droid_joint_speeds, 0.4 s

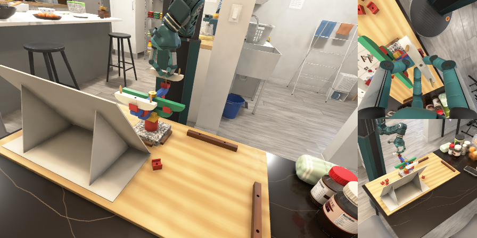R joints 5 -6 124 -40 -111 -117, 309 -78 231, -8 5 -100, -5 100 6, 18, tips 0 -15 150, 19 11 153, -12 7 150. Torso joints 831. Base. Camera 955 -104 444, -83 13 -54, 8 99 12

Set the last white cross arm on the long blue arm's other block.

[0.00, -0.03, -0.10, 0.03, 0.10, 0.08, 0.98, 0.000, 0.000, 0.000, 0.000, 0.000, 0.000, 0.000, 0.000, 0.000, 0.000, 0.000, 0.000, 0.000]
